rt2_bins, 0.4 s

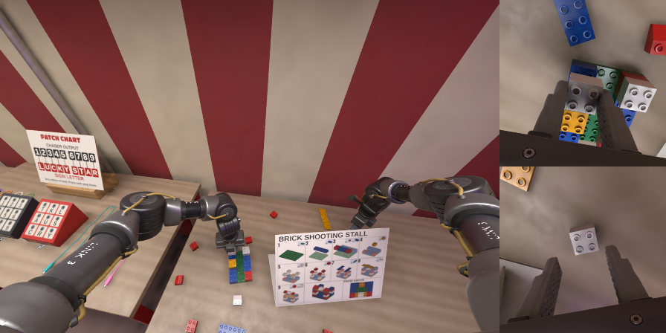R 509 -562 74, 0 0 -100, 49 -87 0, 46. L 468 38 69, 0 0 -100, 1 -100 0, 30. Base. Head -6 40. Camera 135 -9 826, 76 -8 -64, -10 -99 0

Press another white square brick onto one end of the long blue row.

0 129 128 122 128 128 128 148 127 129 114 128 126 130 255 128 128 128 128 128
